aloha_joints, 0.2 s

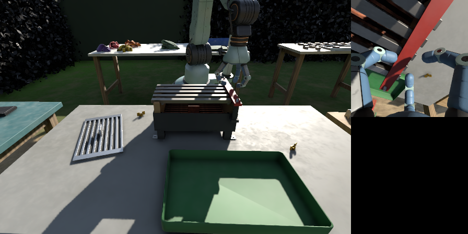R joints -10 -5 119 -2 55 -70, 337 61 198, -1 0 -100, 14 99 0, 47, tips 0 -32 132, 28 16 132, -27 15 132. Torso joints 163. Base. Camera 996 -228 451, -86 8 -50, 10 99 -2
[-0.183, -0.088, 2.081, -0.043, 0.963, -1.229, 0.33, 0.000, -0.032, 0.132, 0.028, 0.016, 0.132, -0.027, 0.015, 0.132, 0.163, 0.000, 0.000, 0.000]

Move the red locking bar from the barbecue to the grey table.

[-0.180, -0.087, 2.085, -0.039, 0.957, -1.235, 0.33, 0.000, -0.032, 0.133, 0.028, 0.016, 0.132, -0.027, 0.015, 0.132, 0.163, 0.000, 0.000, 0.000]
